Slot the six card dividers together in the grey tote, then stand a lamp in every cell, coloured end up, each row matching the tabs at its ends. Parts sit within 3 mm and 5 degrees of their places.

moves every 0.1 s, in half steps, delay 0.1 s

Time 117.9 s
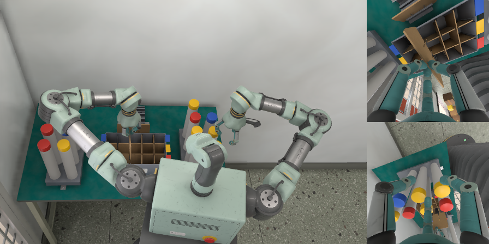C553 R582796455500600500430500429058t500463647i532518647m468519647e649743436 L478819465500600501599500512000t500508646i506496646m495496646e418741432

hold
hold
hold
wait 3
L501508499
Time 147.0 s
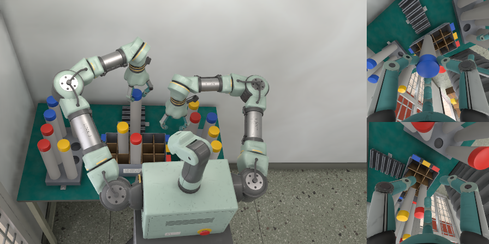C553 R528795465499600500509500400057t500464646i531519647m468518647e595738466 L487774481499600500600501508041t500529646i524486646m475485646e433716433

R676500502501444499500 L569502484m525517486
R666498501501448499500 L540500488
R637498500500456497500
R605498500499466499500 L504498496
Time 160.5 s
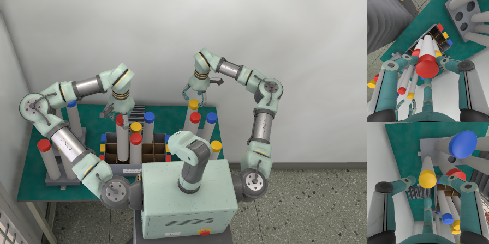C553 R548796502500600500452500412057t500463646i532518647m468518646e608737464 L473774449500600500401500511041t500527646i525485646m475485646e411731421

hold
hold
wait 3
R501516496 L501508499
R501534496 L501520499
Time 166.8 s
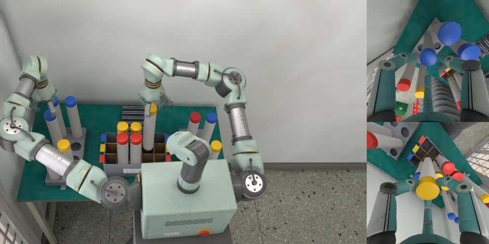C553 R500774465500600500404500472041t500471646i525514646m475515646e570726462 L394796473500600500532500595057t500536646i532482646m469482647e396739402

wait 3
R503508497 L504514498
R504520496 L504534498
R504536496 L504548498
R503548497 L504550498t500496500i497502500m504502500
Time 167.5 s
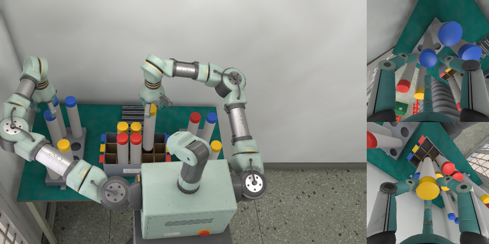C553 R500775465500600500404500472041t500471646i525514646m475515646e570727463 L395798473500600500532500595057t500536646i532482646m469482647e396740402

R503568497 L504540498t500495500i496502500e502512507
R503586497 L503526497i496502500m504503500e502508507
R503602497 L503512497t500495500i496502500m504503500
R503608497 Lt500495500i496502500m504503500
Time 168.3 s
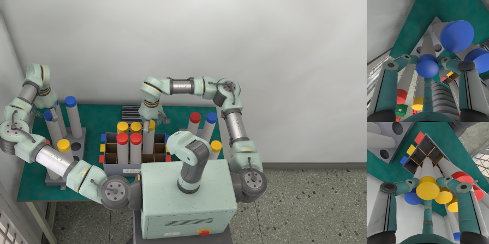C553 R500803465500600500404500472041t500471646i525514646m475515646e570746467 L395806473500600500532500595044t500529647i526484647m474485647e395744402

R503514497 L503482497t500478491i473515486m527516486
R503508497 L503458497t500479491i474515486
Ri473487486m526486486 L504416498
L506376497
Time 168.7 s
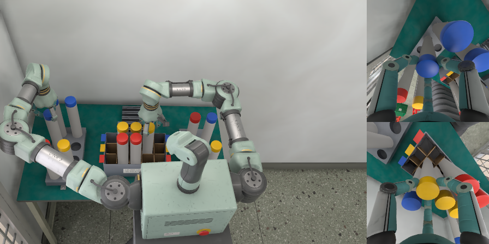C553 R499806465500600500404500472041t500471646i525514646m475515646e570749467 L395805473500600500532500595041t500528646i525485646m475486646e395743402

R506498497 L507350498
Rt500515495i479490491m520489491 L514346496
Rt500505499i493496498m507496498 L540374498
R501496499t500499500i501500500m499500500 L574412502
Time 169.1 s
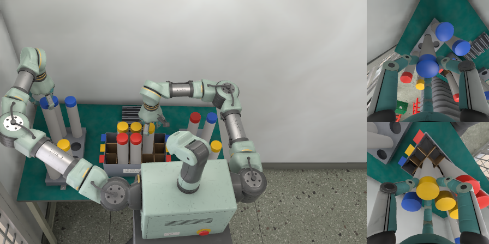C553 R500807465500600500404500472041t500471646i525514646m475514646e570749467 L395783473500600500532500595041t500528646i525485646m475486646e398732402

R501496499t500498500i502501500m499501500 L617452508
R501492499t500497500i502501500m498502500 L648478515
R503478497i502501500 L668492520
R504460498 L677498519
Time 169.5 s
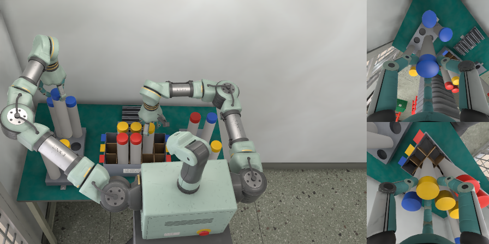C553 R499806465500600500404500472047t500468646i527515647m473516646e570749467 L411772474499600500532500595041t500528646i525485646m475486646e402726405

R513440501i502501500m499500500 L679500519
R527432506500498500500t500497500i503502500m497501500 L678500520
R563446519500494500500i503502500 L678500520
R601470534500490500500t500497500m497502500 L677500519
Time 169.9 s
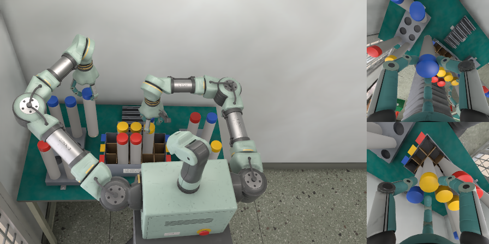C553 R501798465500600500404500471051t500467646i529516647m471517646e572743467 L440772478499600500532501595041t500528646i525485646m475486646e409724416

R637490548500486500500i501501500 L673502508
R659498557500484500500e647506498 L666504498
R666500558500484500500e648506488 L638504487
R659502554500486500500 L607504483
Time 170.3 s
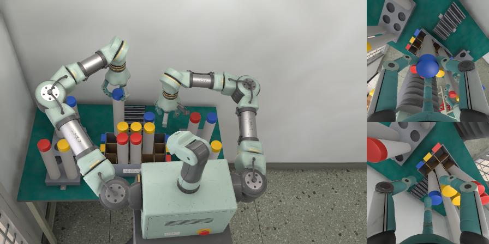C553 R520795473500600500406500465056t500464646i531518647m468518646e591740467 L469773480499600500532501595041t500528646i525485646m475486646e423723429

R634500545501488499500 L569502484
R604498534501490499500 L540500488
R566498522501492499500
R539498514
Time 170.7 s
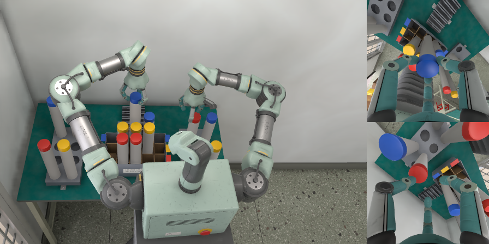C553 R545795481499600500409499458057t500464646i531518647m468519646e613741463 L484774478499600500531500595041t500528646i525485646m475486646e430724435

hold
R507498501
hold
hold
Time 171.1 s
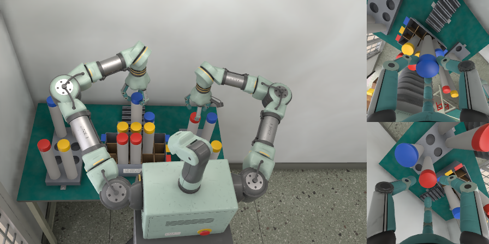C553 R550796483500600500410500456057t500464646i531518647m468519646e617740462 L485774478499600500532500595041t500528646i525485646m475486646e430724435

Li475516486
hold
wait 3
R497498497 L497498497
hold
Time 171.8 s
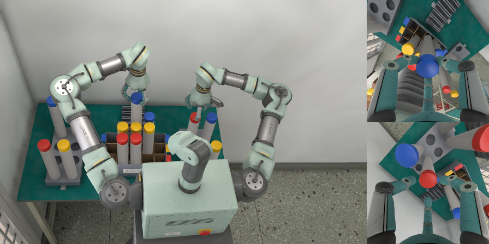C553 R550796483500600500410500456057t500464646i531518647m468519646e617740462 L485774478499600500532500595041t500528646i525486646m475486646e430724435

hold
hold
hold
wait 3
R500516497 L503508497
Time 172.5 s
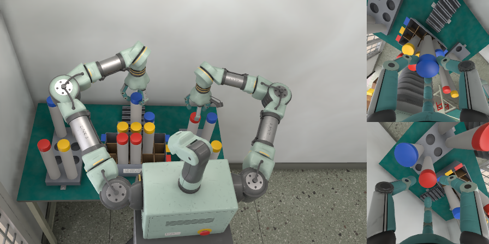C553 R549796483500600500410500456057t500464646i531518647m468519646e617740462 L484774478499600500532500595041t500528646i525486646m475486646e430724435

R500534497 L504520498
R500548497 L504534498
R501550499t500503500i496498500m503498500 L503546500
R501540499t500504500m504498500 L501568499
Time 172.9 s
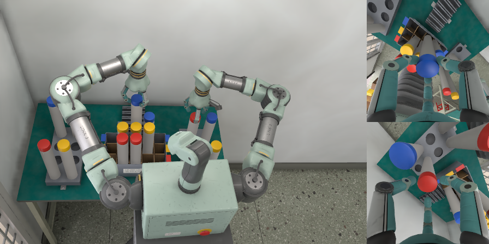C553 R549801483500600500410500456057t500464646i531518647m468519646e617743462 L485778478499600500532500595041t500528646i525486646m475486646e430726436

R503528497t500504500i495498500m504498500 L500590497
R501514496t500504500i496498500m504498500 L498606496
Rt500504500i496497500m504498500 L500606497m525515487
Rt500504500i496497500m504498500 L500586497
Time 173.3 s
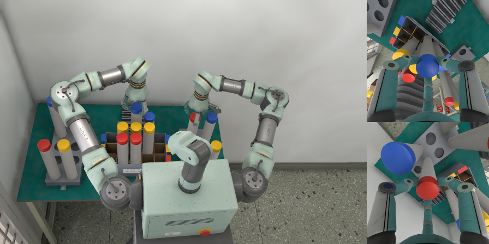C553 R549806483500600500410500456046t500469646i526515647m473516646e617747463 L485794478499600500532501595041t500528646i525486646m475486646e428735438

Rt500503499i495497498m504497499 L501560496
Rt500511496i485492493m514491494 L501536496
Rt500519492i476486487m524486488 L501524496
Rt500521491i474485486m526485486 L500514497
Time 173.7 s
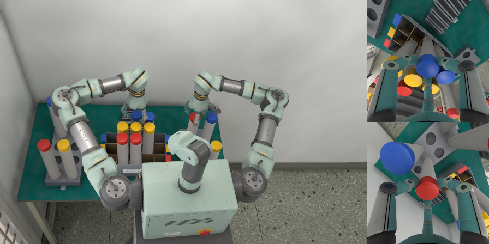C553 R549807483500600500410500456042t500470646i524514646m474515646e617747463 L485805478499600500532500595041t500528646i525486646m475486646e427743439

R500494497 L500508497
R500480497
R500458497
R500418497
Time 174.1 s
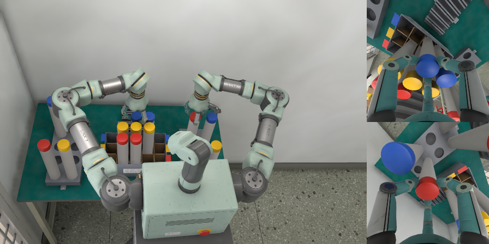C553 R549805483500600501410500456041t500471646i524514646m475515646e617747463 L485807478499600500532500595041t500528646i525486646m475486646e427744439

R500382497 L500498497t500484493i480512490m519512491
R497354494 Lt500494498i493504498m507504498
R489348485 L500496497t500501500i501500500m499500500
R470374462 Lt500502500i502499500m498499500
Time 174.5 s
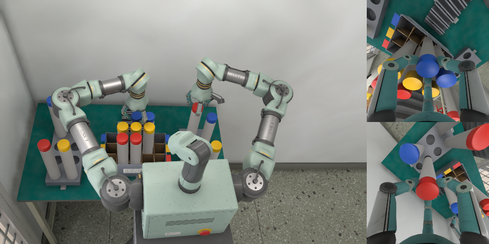C553 R549786483500600501410500456041t500471646i524514646m475515646e616736461 L485807478499600500532500595043t500529646i526485646m475485646e427744439

R446410435 L500494497t500503500i502499500m498499500
R420450404 L501480499t500503500i502499500m498499500
R400478383 L499464499i502499500m498499500
R384494374 L493444499
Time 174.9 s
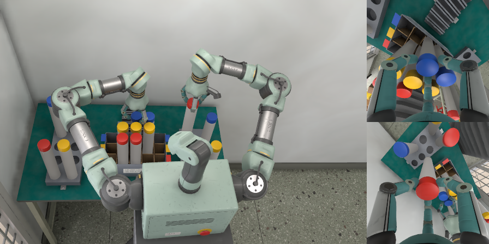C553 R540772472500600501410500456041t500471646i524514646m475515646e610725460 L485805478499600500532500595049t500533646i528484646m472484646e427744439

R376500380 L480434501501498499500t500503500i503498500m497498500
R366504406 L451446507501496499500m497498500
R362508435 L416466513500492500500
R376508464 L379488520500488500500t500501500
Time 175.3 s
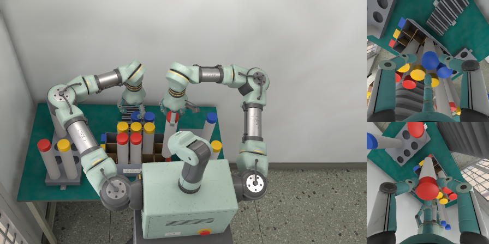C553 R518772454500600501410501456041t500471646i524514646m475515646e590724463 L480796479500600500530500595055t500536646i531482647m469482647e425738437

R400506480 L355496526500484500500
R434504492499500501500 L343498528500482500500
R463500493 L340498528500484500500
R487498496 L340498528500484503500
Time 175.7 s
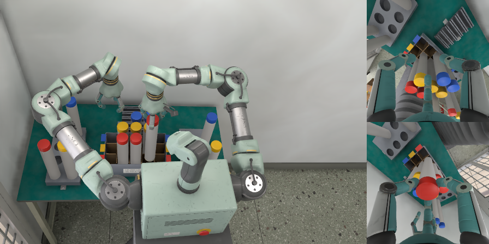C553 R501774451500600500410500456041t500471646i524514646m475515646e571725462 L456795484501600500522500598057t500536646i532482647m468482647e415738428

L341498527500484503500
L344498527500484503500
L354498525501484501500
R501498499 L378498519501486501500
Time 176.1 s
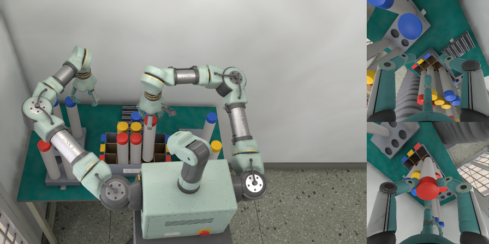C553 R500774451500600500410500456041t500471646i524514646m475515646e569725462 L429796489500600499512500599057t500536646i532482647m468482647e409738422

L409498515501490501500
L444496509
L469496504
hold
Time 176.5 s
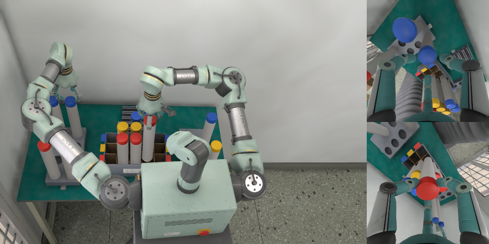C553 R500774451500600500410500456041t500471646i524514646m475515646e569725462 L413796492500600500507500600057t500536646i532482647m468482647e408739421

Ri475486487m525484487 L496496499
hold
L503496497500498500500
hold
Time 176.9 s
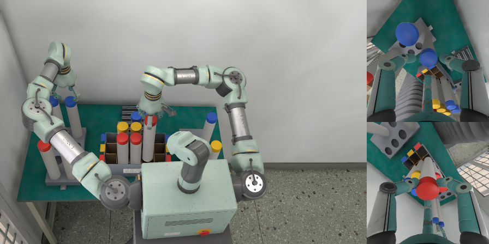C553 R500774451500600500410500456041t500471646i524514646m475515646e569725462 L412796493500600500507500600057t500536646i532482647m468482647e409739421

hold
hold
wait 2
R506496497 L506496497
R507496498
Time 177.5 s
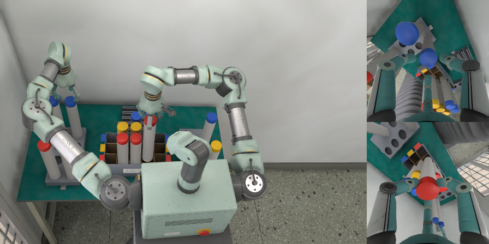C553 R500774451500600500410500456041t500471646i524514646m475515646e569725462 L412796493500600500506500600057t500536646i532482647m468482647e409739422

hold
hold
hold
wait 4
R504508498 L503514497
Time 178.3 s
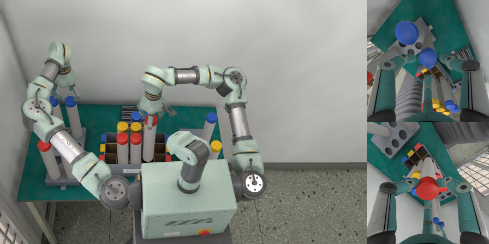C553 R501774451500600500410500456041t500471646i524514646m475515646e570725462 L412796493500600500506500600057t500536646i532482647m468482647e409739422

R504520498 L503534497
R504536498 L503550497
R504548498 L504552498t500496500i496502500m504502500
R503568500 L504540498t500495500
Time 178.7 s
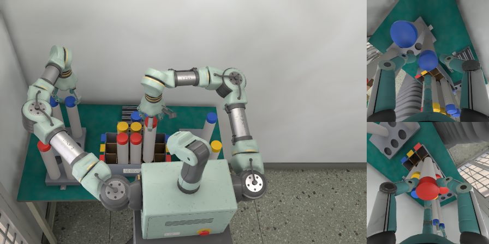C553 R501778451500600500410500456041t500471646i524514646m475515646e570727463 L412802493500600500506500600057t500536646i532482647m468482647e408741422

R503586497 L503526497i496502500m504502500
R503602497 L503512497t500495500i496503500m504502500
R501608496 Lt500495500i496503500m504502500
R501592496 Li496502500m504503500
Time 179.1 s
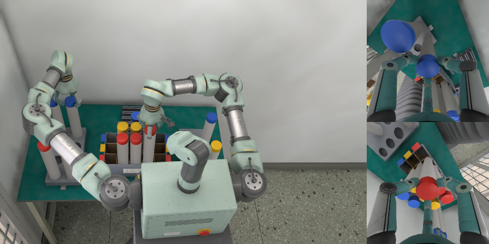C553 R501793451500600500410500456041t500471646i524514646m475515646e570737465 L412807493500600500506500600046t500530647i527485647m473484647e408744422

R501566496 Lt500496499i494503498m506504498
R503540497 Lt500488495i484509493m516510493
R503526497 L503496497t500480491i475515487m525515487
R503516497 L503480497t500479491i473515486m527515486
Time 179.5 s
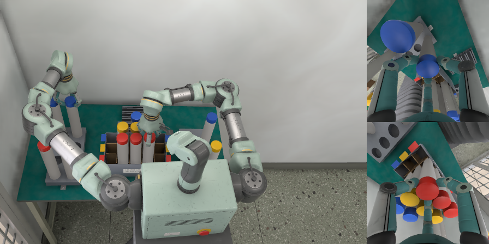C553 R501805451500600500410500456041t500471646i524514646m475515646e569746467 L412807493500600500506500600042t500528646i525485646m474485646e408745422

R504508498 L504456496i474515486
R504502498 L503414497
L504378496
R503498497 L506350497
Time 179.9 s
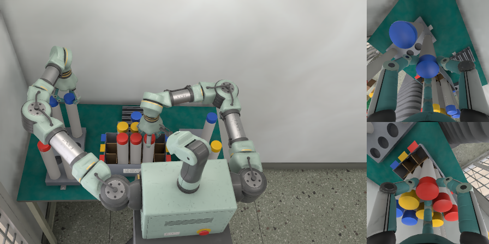C553 R501807451500600500410500456041t500471646i524514646m475515646e569748467 L412799493500600500506500600041t500528646i525486646m475485646e408742421

Rt500516494i482489492m519488491 L515346495
Rt500505499i493496498m507496498 L541374491
Rt500499500i501500500m499500500 L574412483
Rt500498500i502501500m498501500 L615454477
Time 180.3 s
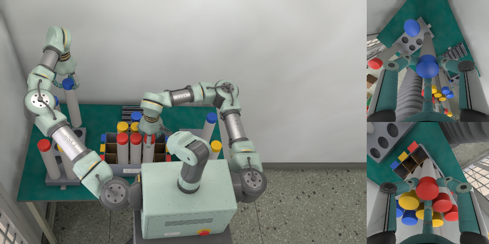C553 R501807451500600500410500456042t500470646i524514646m474515646e569748467 L415776492500600500506500600041t500528646i525486646m475485646e412728422

R501494499t500497500i502502500m498501500 L647480471
R503478497 L667496467
R504460498 L675500464
R511440497500494500500t500500499 L671504457
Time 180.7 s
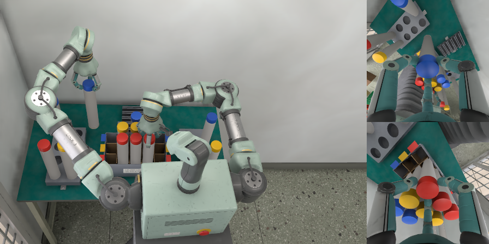C553 R501805451500600500410500456048t500467646i526516646m472516646e569747467 L439772488500600500506500600041t500528646i525486646m475485646e414725422

R522432496500488500500t500498500i504502500m498501500 L657506451
R548446492500468500500t500497500m497502500 L629506449
R577470489500448500500t500497501i504502500 L600504455
R608488487500428500500 L565502467
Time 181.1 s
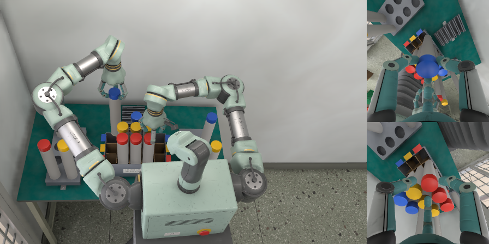C553 R505796451500600500416500446053t500465646i530518646m470517646e572740466 L464774480500600500506500600041t500528646i525486646m475485646e419725427

R628498486500414500500m499501500 L540500480
R639500486500408500500i501500500 L521498489
R642500486500406500500
R638500484500406500500
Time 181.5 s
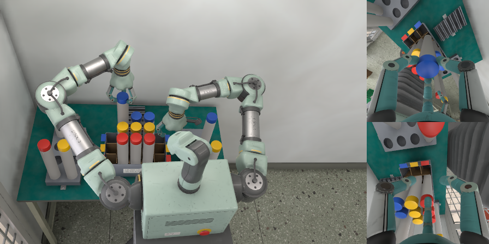C553 R526795449499600500451500413056t500464647i531518646m469518646e591737467 L471774477500600500506500600041t500528646i525486646m475485646e421725428

R631500483501412499500
R607500486501426499500
R583500489500444497500
R552498493499462499500
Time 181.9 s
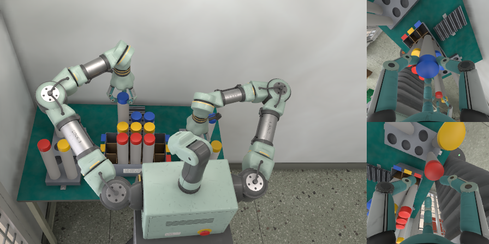C553 R547796446499600501497501400057t500464647i531518646m469518646e614735462 L471774477500600500506500600041t500528646i525486646m475485646e421725428

R531498496499478499500
R514498496
hold
hold
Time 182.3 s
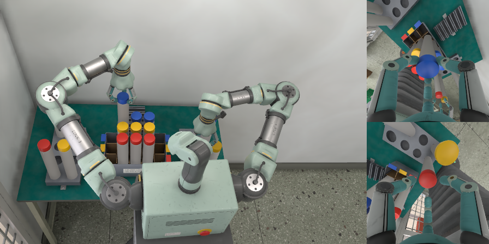C553 R552796446500600500511500401057t500464647i531518646m469518646e621734459 L471774477500600500506500600041t500528646i525486646m475485646e421725428

hold
L503496497i474514486m527513486
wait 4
R499498499 L499498499
hold
hold
R500498497 L500498497
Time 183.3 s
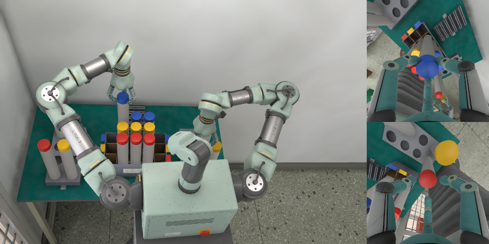C553 R552796446500600500511500401057t500464647i531518646m469518646e621734459 L471774477500600500506500600041t500527646i525485646m475485646e421725429

hold
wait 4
L503506497
L503518497
L501534499
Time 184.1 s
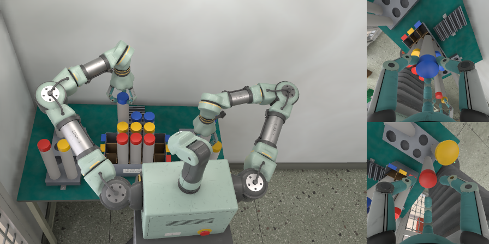C553 R552796446500600500511500401057t500464647i531518646m469518646e621734459 L471775477500600500506500600041t500527646i525485646m475485646e421726428

L500548497
L500570497
L501588496
L501604499
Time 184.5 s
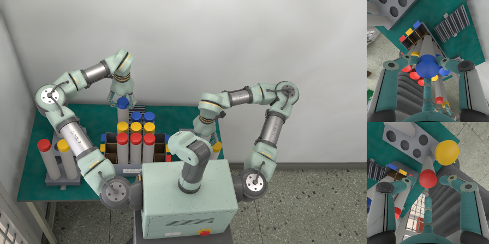C553 R552796446500600500511500401057t500464647i531518646m469518646e621734459 L471785477500600500506500600041t500527646i525485646m475485646e419731429

L501606499
L501588496
L501562496
L501538496
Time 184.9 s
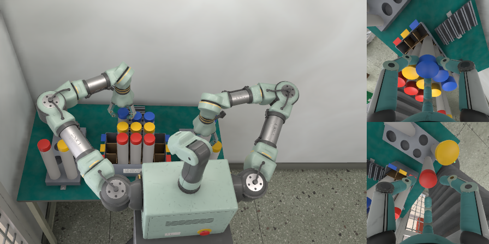C553 R552796446500600500511500401057t500464647i531518646m469518646e621734459 L471802477500600500506500600041t500527646i525485646m475485646e417741431

L501524499
L501514499
L501508499
hold
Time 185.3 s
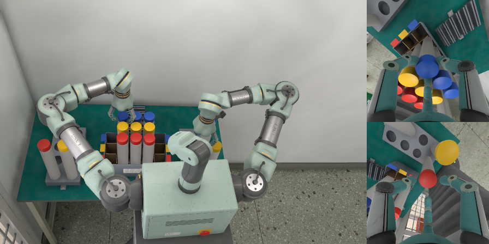C553 R552796446500600500511500401057t500464647i531518646m469518646e621734459 L471806477500600500506500600041t500527646i525485646m475485646e417745432

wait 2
Lt500485494i479510491m521511490
Lt500495499i493504498m507504498
Lt500501500i501500500m499500500
Lt500502500i502499500m498499500
Lt500503500i502499500m498498500
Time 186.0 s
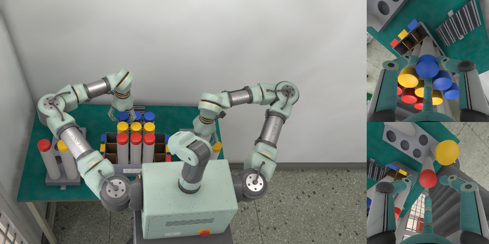C553 R552796446500600500511500401057t500464647i531518646m469518646e621734459 L471807477500600500506500600043t500529646i526485646m474485646e417745432

Lt500503500i502499500m498498500
Li502499500
Lt500502500i501499500m499500500
Lm499500500
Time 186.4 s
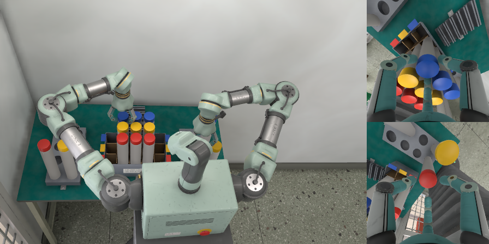C553 R552796446500600500511500401057t500464647i531518646m469518646e621734459 L471807477500600500506500600051t500533646i529483646m471483646e417745432

hold
L501492499
L501476499
L500458497
L494440492t500501500i501500500
L482432481t500503500i503499500m498499500
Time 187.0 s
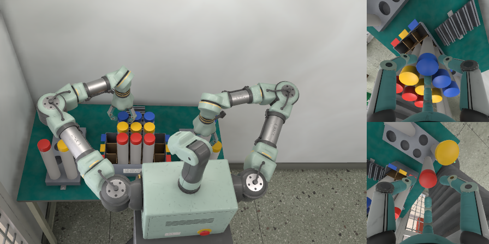C553 R552796446500600500511500401057t500464647i531518646m469518646e621734459 L471804477500600500506500600051t500533646i529483646m471483647e417744431

L450448457500498500500
L417470434500496500500i502499500m498499500
L385490410500494500500t500501500
L367496396500494500500
